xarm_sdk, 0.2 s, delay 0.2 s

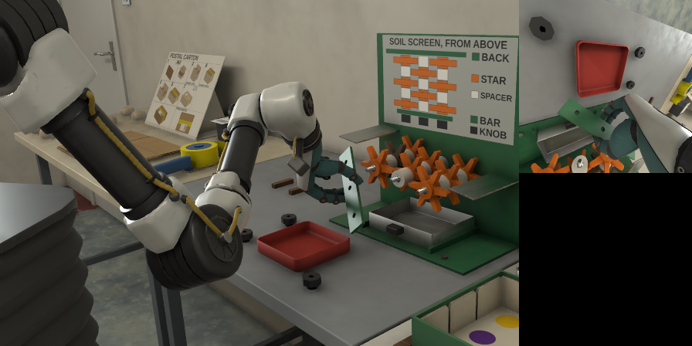R 525 -428 116, 54 -68 -49, 24 68 -69, 31, tips 15 24 124, 24 70 126, 7 70 125, -10 41 57, -22 41 51. Base. Camera -494 -660 480, 89 35 -30, 34 -94 -8
arm.set_servo_cartesian([524.5, -428.4, 116.3, -125.4, 32.1, -162.4])
arm.set_gripper_position(272)
arm.move_thumb(14.9, 23.9, 124.2)
arm.move_index(24.1, 69.6, 125.6)
arm.move_middle(6.5, 69.7, 125.3)
arm.move_ring(-10.1, 41.3, 56.7)
arm.move_little(-21.6, 41.2, 51.4)
base.move(0.0, 0.0, 0.0)

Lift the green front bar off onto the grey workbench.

arm.set_servo_cartesian([534.1, -361.7, 103.1, -157.5, 27.0, -194.0])
arm.set_gripper_position(140)
arm.move_thumb(17.0, 43.0, 119.2)
arm.move_index(22.8, 59.3, 123.4)
arm.move_middle(5.5, 59.1, 121.8)
arm.move_ring(-10.3, 43.4, 55.6)
arm.move_little(-21.4, 41.7, 50.8)
base.move(0.1, 0.0, 0.0)
